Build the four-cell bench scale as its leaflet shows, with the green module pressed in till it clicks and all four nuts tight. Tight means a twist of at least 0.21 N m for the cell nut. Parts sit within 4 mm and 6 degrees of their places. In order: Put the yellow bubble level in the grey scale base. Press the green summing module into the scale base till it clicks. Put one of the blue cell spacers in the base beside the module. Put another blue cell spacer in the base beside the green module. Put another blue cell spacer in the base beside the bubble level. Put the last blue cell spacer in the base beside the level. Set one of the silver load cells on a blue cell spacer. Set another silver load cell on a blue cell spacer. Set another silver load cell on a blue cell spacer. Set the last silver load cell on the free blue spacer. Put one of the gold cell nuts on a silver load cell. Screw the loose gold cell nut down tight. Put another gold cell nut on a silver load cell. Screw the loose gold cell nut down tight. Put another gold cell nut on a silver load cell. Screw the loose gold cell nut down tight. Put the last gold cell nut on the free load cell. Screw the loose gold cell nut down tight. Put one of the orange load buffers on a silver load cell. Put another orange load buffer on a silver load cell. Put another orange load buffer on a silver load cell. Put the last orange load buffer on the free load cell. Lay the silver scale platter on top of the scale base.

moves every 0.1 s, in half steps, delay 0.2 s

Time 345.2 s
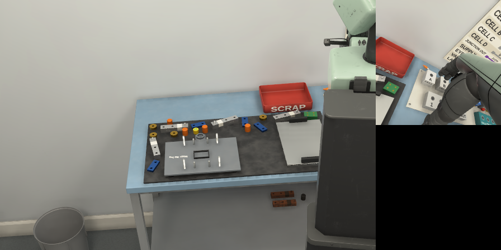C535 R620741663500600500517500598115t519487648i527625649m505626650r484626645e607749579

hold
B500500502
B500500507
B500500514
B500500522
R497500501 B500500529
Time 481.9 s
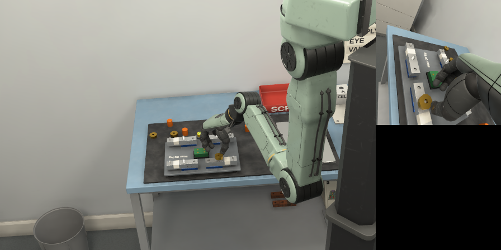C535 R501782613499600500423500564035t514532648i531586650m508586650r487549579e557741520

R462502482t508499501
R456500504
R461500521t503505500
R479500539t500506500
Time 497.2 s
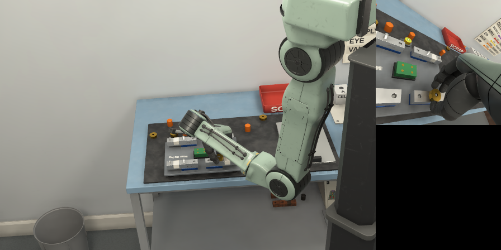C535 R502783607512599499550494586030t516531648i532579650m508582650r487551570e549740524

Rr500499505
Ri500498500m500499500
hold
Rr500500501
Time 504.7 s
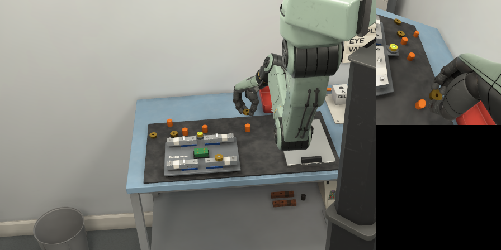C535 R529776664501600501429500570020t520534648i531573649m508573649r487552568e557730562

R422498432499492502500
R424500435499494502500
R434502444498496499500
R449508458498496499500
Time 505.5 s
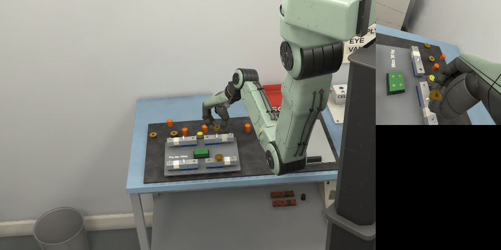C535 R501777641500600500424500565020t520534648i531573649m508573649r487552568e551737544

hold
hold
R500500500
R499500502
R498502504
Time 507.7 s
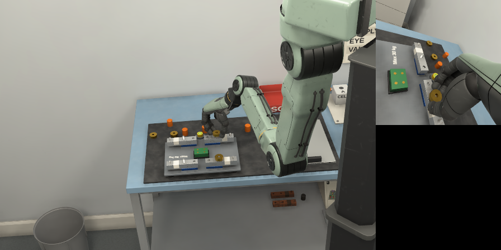C535 R501782641500600501424499565028t519529648i531576649m508576649r487552568e551737543

Rt500501500r500499507
Rr500500505
Rt500502500
R496500503498500499500r500500502
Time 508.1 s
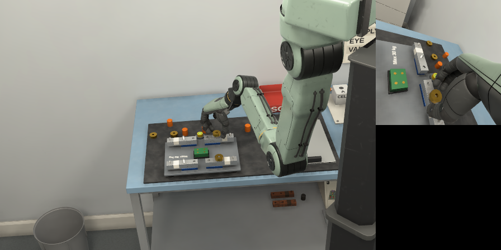C535 R501783641500600501424499565040t519525648i531585650m508585649r487549577e551737543

R494500504
R494498504
R490500502
R477500498
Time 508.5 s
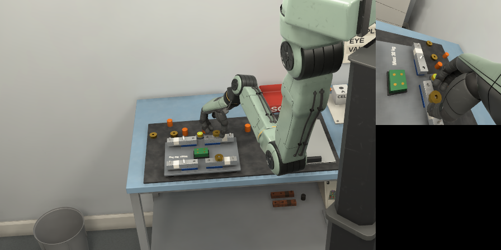C535 R500782642500600500424500565039t519526649i531585650m508585649r487549579e550737544

R463500494
R458498504500500500500t501504500m500501501
R460498523t501506500
R476498542t500508499
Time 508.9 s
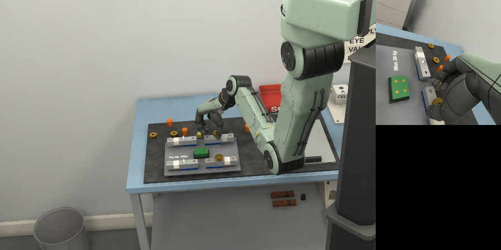C535 R496783641500600500424500565043t519522649i531585650m508585649r487549579e549736545

R498500550t497508499
R526498539t494505499
R545500517t495500500
R545500490t497496500
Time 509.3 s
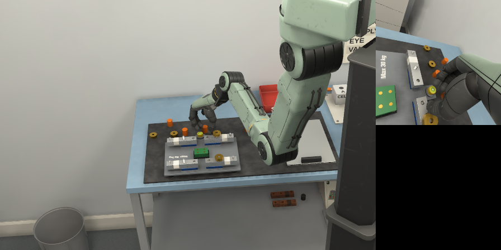C535 R491782649500600499424501565036t521531648i531585650m508586650r487549579e546734552

R533500472t499494501
R517502459t502491502
R499504455t504491502
R477504465t506494501
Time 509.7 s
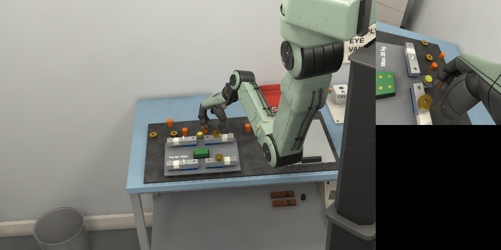C535 R500782647500600500424500565034t515532648i531585650m508586650r487549579e549735550

R462502482t507499500
R456498504t505501500
R461500521t503504500
R479500539t500505500
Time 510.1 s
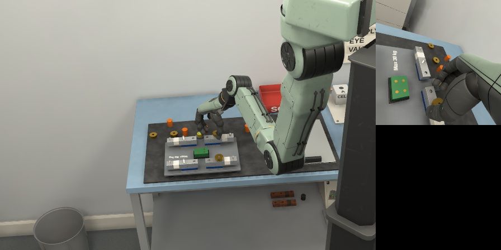C535 R495783641500600500424500565045t520521649i531585650m508586650r487549579e549736545

R500500547t497506499
R525498536t494504499
R544500519t493501499
R547502494t493497500
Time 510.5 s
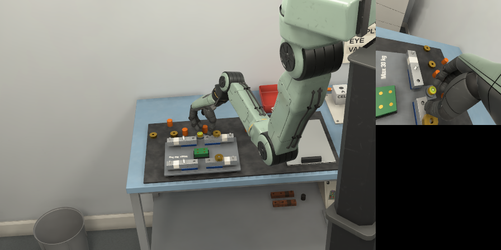C535 R491782649500600500424500565037t525529649i531585650m508586650r487549579e546734552

R540504472t495493501
R521504457t498490502
R503504453t501489502
R479504461t506492502
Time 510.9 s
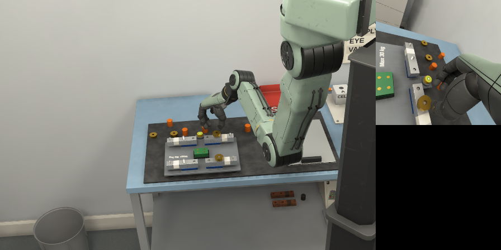C535 R500782648500600500424500565034t514533647i531585650m508586650r487549579e549735551

R461504479t507498501
R457502502t505501500
R463500522t504506500
R481498540t502507499
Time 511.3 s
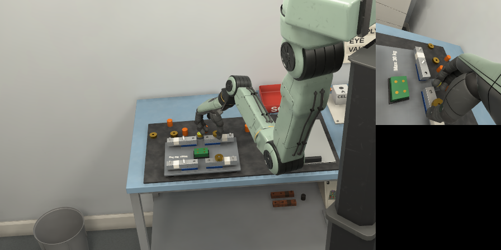C535 R494783641500600500424500565047t519519650i531585650m508586650r487549579e549736545

R500498547t499509499
R525500536t495507499
R544502519t492502499
R547502494t494498500
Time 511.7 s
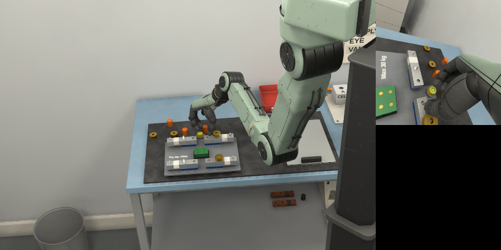C535 R491782649500600500424500565038t525528649i531585650m508586650r487549579e546734552

R540502472t495494501
R521504457t498491501
R503506453t502490502
R479506461t506491502
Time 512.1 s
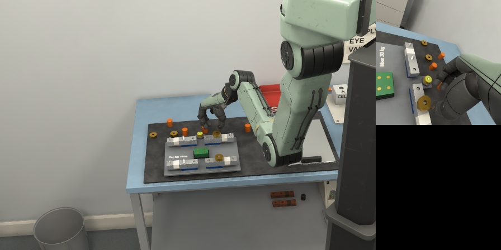C535 R499782648500600500424500565033t514534647i531585650m508586650r487549579e549735551

R462504478t509497501
R455502501t508502500
R461500521t506506500
R478500541t502508500
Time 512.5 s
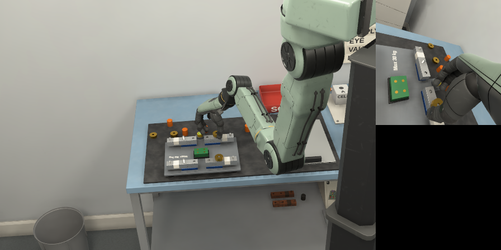C535 R495783641500600500424500565048t518518649i531585650m508586650r487549579e549736545

R499500548t499507500
R525500536t495506499
R545500517t493503499
R548500492t495498500
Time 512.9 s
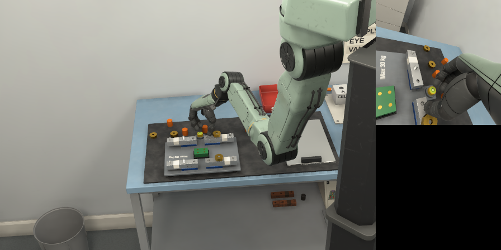C535 R491783650500600500424500565039t524527649i531585650m508586650r487549579e545734553

R539502470t495493501
R521504455t498491501
R503504453t502489502
R479506461t506491502
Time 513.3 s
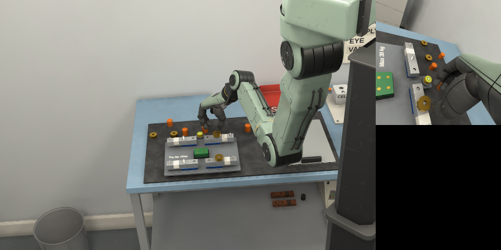C535 R499782648500600500424500565033t514534647i531585650m508586650r487549579e549735551

R462504478t508497501
R455502501t507502500
R459500520t504504500
R477498540t501507499
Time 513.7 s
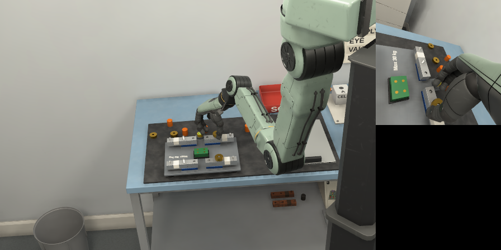C535 R495783641500600500424500565047t519519649i531585650m508586650r487549579e549736545

R499500548t499507499
R527500537t495506499
R547500518t493503500
R548500492t495499500
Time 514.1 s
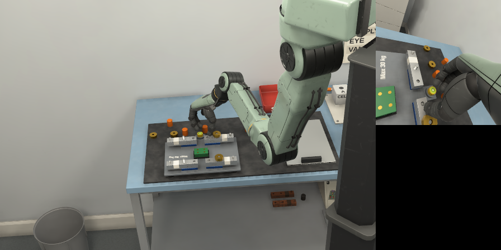C535 R491783650500600500424500565039t524527649i531585650m508586650r487549579e545734553

R539502470t495495501
R520504454t498492501
R504504453t502490502
R498506466t506491502
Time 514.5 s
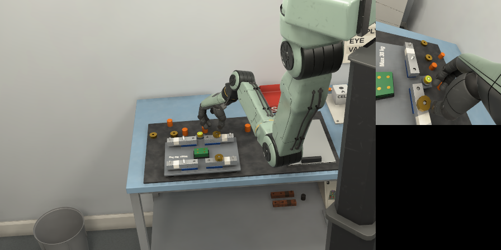C535 R499782648500600500424500565033t515534647i531585650m508586650r487549579e549735551

R496506485t508496501
Rt505500500
R500500500t502503500
R498498499t500503500
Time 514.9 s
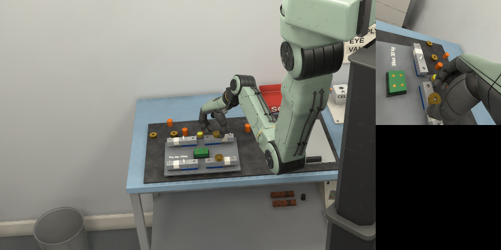C535 R499783642500600500424500565043t519523649i531585650m508586650r487549579e550737545

R481498493t499504500
R460500490t499504499
R453500502
R457500521t501507499
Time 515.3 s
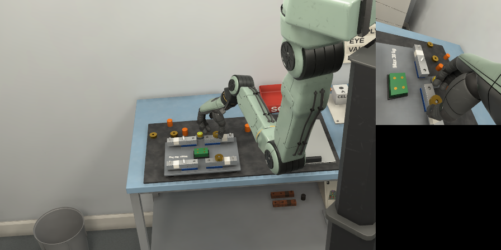C535 R497783641500600500424500565044t518522650i531585650m508586650r487549579e549736545

R475498543t500507499
R496500551
R526500539t499500500
R547498513t499498500
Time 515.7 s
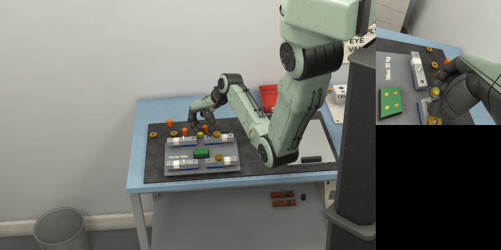C535 R489783647500600500424501565037t520529648i531585650m508586650r487549579e546734550

R545498488
R535500468t500495501
R519502456t502492502
R501506452t505490502
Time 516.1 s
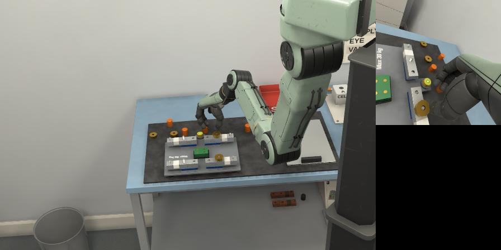C535 R498782650500600500424500565033t516534647i531585650m508586650r487549579e548734552

R477506460t508491502
R458506476t510497501
R451502501t507502500
R458502522t503503500
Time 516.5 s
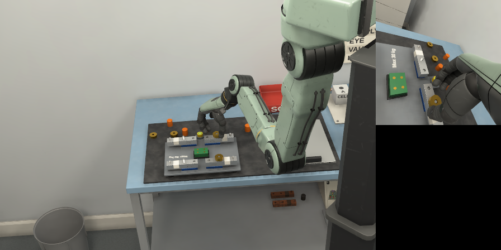C535 R497782641500600500424500565045t519521649i531585650m508586650r487549579e549736545

R477500540t499504500
R497498547t497504500
R525498536t497503499
R546500515
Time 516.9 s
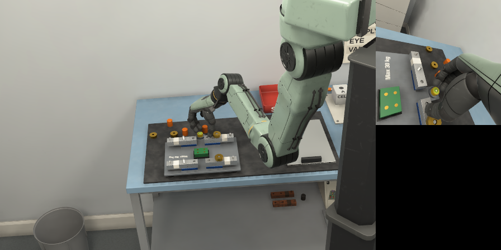C535 R489783647500600499424501565041t523525649i531585650m508586650r487549579e546734550

R547500489t498499500
R537500469t498494501
R520500454t500490502
R504504449t504488502
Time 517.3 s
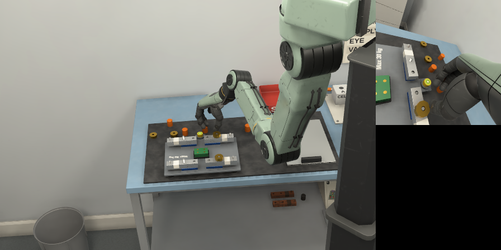C535 R497782650500600500424500565031t517535647i531585650m508586650r487549579e548734552

R499508460t507489502
R502514477497500501500t509492502
R508506493495500511500t504498501
R513502495493500519500t500503500
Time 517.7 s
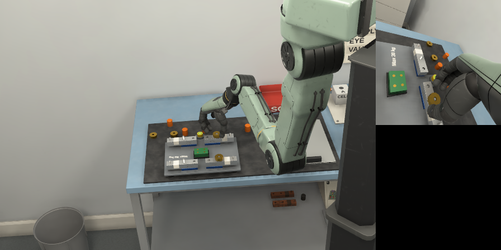C535 R499782642500600500424500565042t517524649i531585650m508586650r487549579e550737545

R511502496496500514500t499505499
hold
hold
Rt499501500
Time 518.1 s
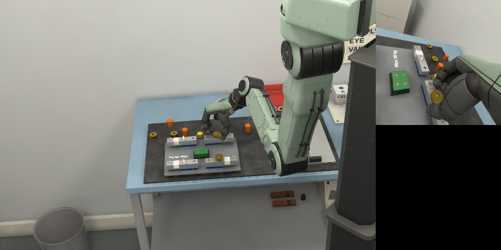C535 R501783641491600497424495565042t520524649i531585650m508586650r487549579e552737543

hold
hold
Rt500503500i500498501m500496500
R502500501t500505500i500496501m500494500
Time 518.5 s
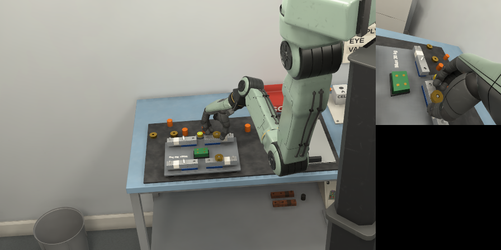C535 R501784641491600497424495565039t520527649i531585650m508586650r487549579e552737543

R502500501t500505500i500495500m500494500
Rt500504500i500493500m500494500
Rt500504500i500494500m500494500
Rt500504500i500494500m500494500
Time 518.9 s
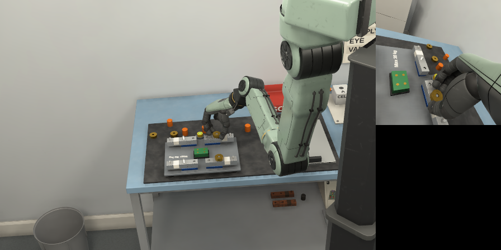C535 R501783641491600497424495565029t520532649i531581650m508580650r487549579e552737544

Rt500499500i500493500m500494500
R498500499500502500500i500494500m500499499
R498500499500512500500t500507499i499497499m499496498
R501500498502524496500t501521495i498494497m499491496r500500497
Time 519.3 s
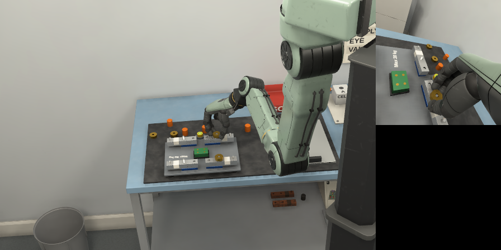C535 R501783641491600497424495565023t520532649i531573651m509575651r487549579e552737544

R502500496505538494500t503530490i498490495m499487494
R499500497506548492500t502523493i498491497m500488495r500500496
R498500499506552492500t503520494r500500497
R498500499504552491500r500500497
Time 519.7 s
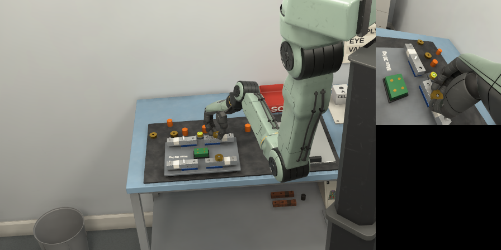C535 R501784641494600501440496580018t519536648i531572649m508576650r487549577e552738539

R498500499504552491500t504520494m499486494r500500497
R498500499504554491500r500500497
R498500499502556490500t505520494m498486494r500501497
R498500499501556489500t506523493i499491497m498484493r500501497
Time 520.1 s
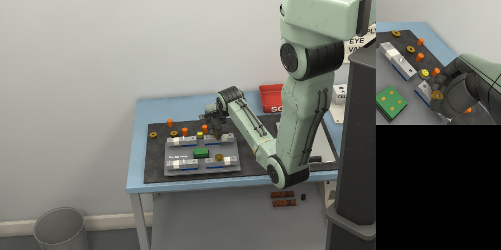C535 R500784641501600505476495597018t517536648i530571650m509576651r487549573e550739533

R500500500501554489500t507527491i498490496m498481492r500501497
R502500501499544493500t508528490i498489496m498480491
R503498499498530495500i498490496r500501498
Rr499502499
